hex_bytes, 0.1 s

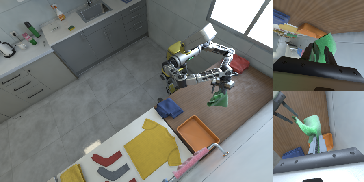R 549 977 510, 20 93 -31, 52 -37 -77, 8. L 584 1170 607, -34 44 -83, 93 0 -38, 40. Base. Camera 1345, -12 86 50, 99 14 0

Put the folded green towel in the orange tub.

800800800800800800F657FF7FF80B800800800A29800800800
